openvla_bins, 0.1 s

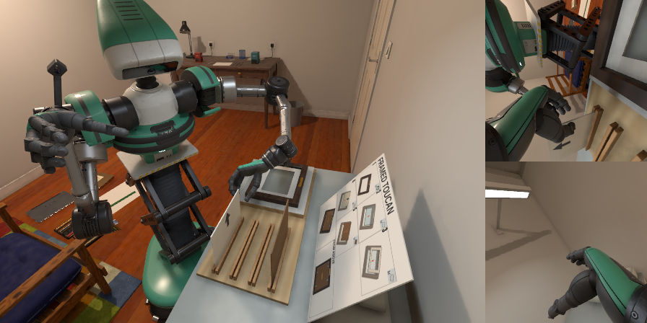R -228 -38 388, 95 23 -20, -25 22 -94, 96, tips 15 -12 123, 21 106 124, 4 106 125, -13 107 122, -28 104 102. L -1 117 850, -32 93 -18, 85 19 -49, 24, tips 15 -28 124, 21 -66 126, 4 -67 126, -13 -67 121, -28 -69 109. Base. Camera 1463, -4 -83 -56

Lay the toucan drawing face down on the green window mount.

128 128 128 128 128 128 255 128 128 128 128 128 128 128 128 128 128 128 128 128 128 128 126 132 123 128 128 128 61 128 128 128 128 130 128 129 130 128 128 129 128 128 130 128 128 128 128
